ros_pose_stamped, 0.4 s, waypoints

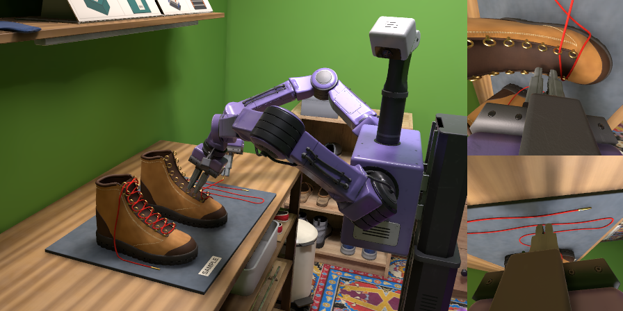R 569 -167 62, -4 45 -89, -100 -8 0, 3. L 561 115 124, 42 -1 -91, -91 3 -42, 12. Base. Camera 58 1267 671, 30 -89 -34, -94 -33 4
right_pose: {position: {x: 0.5690, y: -0.1674, z: 0.0623}, orientation: {x: -0.716, y: 0.659, z: 0.171, w: 0.156}}
right_gripper: {position: 0.0031}
left_pose: {position: {x: 0.5613, y: 0.1150, z: 0.1237}, orientation: {x: -0.680, y: 0.700, z: -0.155, w: 0.152}}
left_gripper: {position: 0.0121}
base: {forward: 0.0000, left: 0.0000, turn_left: 0.000}

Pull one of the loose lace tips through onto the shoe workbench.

right_pose: {position: {x: 0.5719, y: -0.2821, z: 0.0389}, orientation: {x: -0.720, y: 0.674, z: 0.118, w: 0.111}}
right_gripper: {position: 0.0001}
left_pose: {position: {x: 0.5613, y: 0.1150, z: 0.1238}, orientation: {x: -0.681, y: 0.700, z: -0.155, w: 0.152}}
base: {forward: 0.0000, left: 0.0000, turn_left: -0.001}
